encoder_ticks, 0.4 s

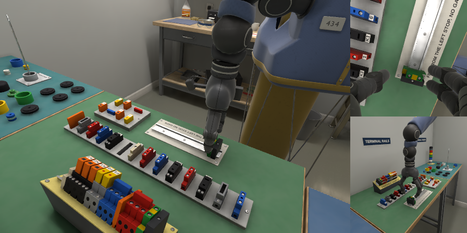R joints -34 133 15 132 -47 8 -20, 548 -402 77, 1 0 -100, -99 10 -1, 68, tips 0 -46 177, 15 45 178, -15 45 178. Torso joints 629. Camera 983 -429 418, -81 -15 -56, -21 98 5
1656,3563,2213,3549,1515,2142,1822,68,0,-46,177,15,45,178,-15,45,178,629

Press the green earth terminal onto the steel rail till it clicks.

1632,3574,2221,3505,1522,2159,1802,68,0,-47,177,15,44,178,-15,45,178,629
